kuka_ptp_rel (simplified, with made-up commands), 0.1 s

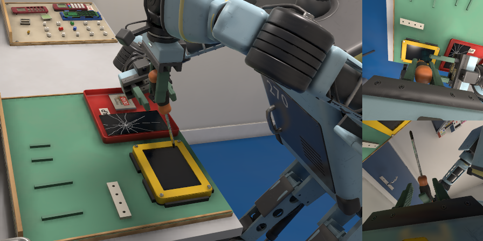R joints 61 47 -40 122 -53 42 -43, 412 -53 191, -2 100 0, -95 -2 31, 50. L joints 147 10 -99 95 119 -84 81, 431 -20 229, -1 -1 -100, 0 -100 1, 29. Torso joints 387. Base. Camera 758 813 708, -36 -78 -52, -93 35 13

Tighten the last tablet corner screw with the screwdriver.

R: PTP_REL {A1 1.32, A2 -1.44, A3 -1.86, A4 -0.08, A5 -2.10, A6 -1.36, A7 1.62}
L: GRIP(0.1)
